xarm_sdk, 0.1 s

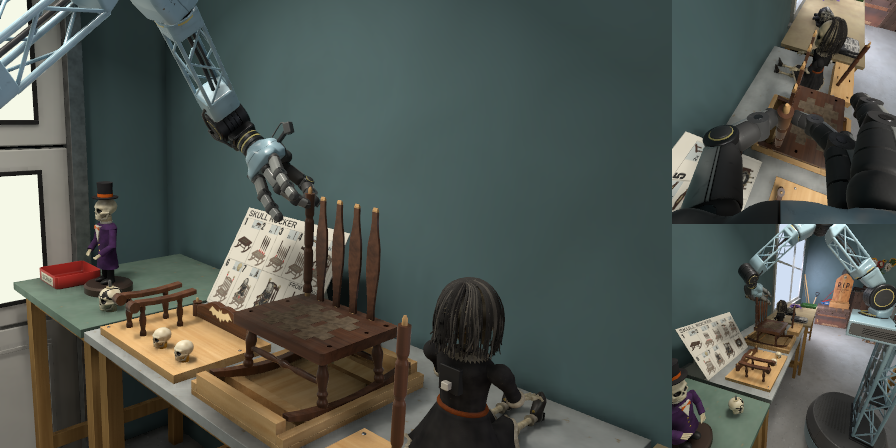R 803 122 358, 36 -73 -58, -88 -47 4, 13, tips 0 -18 175, 30 95 176, 0 17 177, -30 95 176. Camera 107 -1022 589, 55 81 -21, 83 -55 4
arm.set_servo_cartesian([803.3, 122.5, 357.7, 175.9, -54.6, -58.9])
arm.set_gripper_position(70)
arm.move_thumb(0.0, -18.4, 174.7)
arm.move_index(30.3, 94.9, 176.4)
arm.move_middle(0.0, 17.4, 177.3)
arm.move_ring(-30.3, 94.7, 175.9)

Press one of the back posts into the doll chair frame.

arm.set_servo_cartesian([803.2, 122.2, 354.5, 175.9, -54.5, -58.9])
arm.set_gripper_position(0)
arm.move_thumb(0.0, 10.6, 159.7)
arm.move_index(30.3, 95.7, 175.9)
arm.move_middle(0.0, -29.6, 147.3)
arm.move_ring(-30.3, 94.4, 176.0)
